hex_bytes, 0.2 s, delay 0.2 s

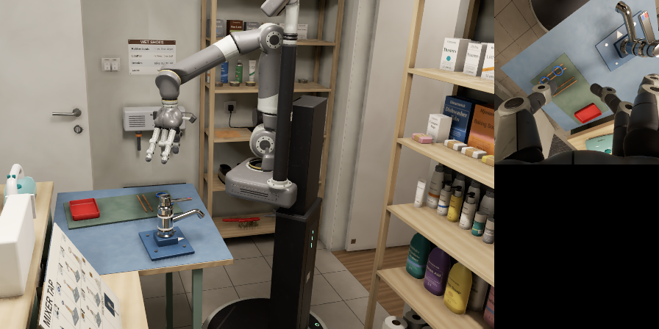R -266 556 1700, 0 100 0, -27 0 -96, 62, tips 0 -49 176, 30 119 162, 0 36 178, -30 119 162. Base. Camera 834, 2 33 94, 100 -5 0

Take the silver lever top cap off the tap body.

8C4A518647EA7F4735ACD8007D97F48007FD8038007F48008007FD803800800800
